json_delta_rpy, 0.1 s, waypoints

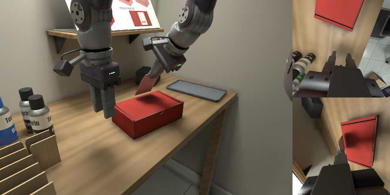R 494 -3 171, 63 -11 -77, -76 13 -64, 0. L 478 212 127, 1 -4 -100, -100 2 -1, 34. Base. Camera 129 446 347, 60 -68 -41, -75 -67 2

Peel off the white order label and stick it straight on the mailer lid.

{"right": {"position": {"x": -12.3, "y": 2.9, "z": -23.4}, "rotation": {"roll": 0.6, "pitch": 0.3, "yaw": -0.2}}, "left": {"position": {"x": 0.1, "y": 0.1, "z": -0.1}, "rotation": {"roll": 0.1, "pitch": 0.3, "yaw": 0.3}, "grip": 0.35}, "base": {"forward": 0.0, "left": 0.2, "turn_left": 0.0}}
